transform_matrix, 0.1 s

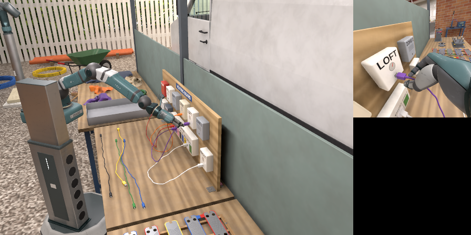R 86 -828 284, 53 -56 -64, -72 -70 2, 6, tips 15 31 125, 16 61 126, 7 43 73. Base. Camera -1245 -1406 964, 83 38 -40, 40 -92 -4
matrix: 0.454 -0.718 0.527 0.086 -0.451 -0.695 -0.560 -0.828 0.769 0.017 -0.640 0.284; gripper: 0.006; thumb: 0.015 0.031 0.125; index: 0.016 0.061 0.126; middle: 0.007 0.043 0.073
base: 0.000 0.000 0.000

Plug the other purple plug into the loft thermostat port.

matrix: 0.454 -0.718 0.528 0.085 -0.450 -0.696 -0.559 -0.830 0.769 0.016 -0.639 0.285; gripper: 0.000; thumb: 0.015 0.037 0.125; index: 0.017 0.054 0.126; middle: 0.007 0.044 0.074
